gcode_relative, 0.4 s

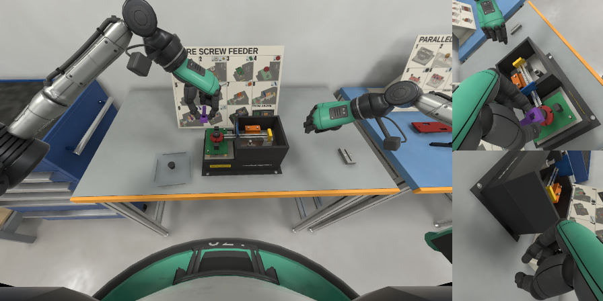R 463 -292 1013, 43 -7 -90, 3 100 -7, 6, tips 15 32 124, 15 62 126, 7 44 74, -9 40 66, -22 39 60. L 419 58 1121, 1 8 -100, -2 100 8, 7, tips 16 -31 124, 15 -61 126, 6 -45 63, -10 -43 56, -22 -42 51. Base. Head 0 52. Camera 87 0 1413, 59 0 -80, 0 -100 0

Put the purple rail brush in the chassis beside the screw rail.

T1 G91 G1 X0.0 Y0.0 Z0.0 A0.0 B0.0 C0.0 S6.3
T2 G91 G1 X-4.5 Y-41.0 Z24.1 A0.5 B0.0 C0.0 S0.0
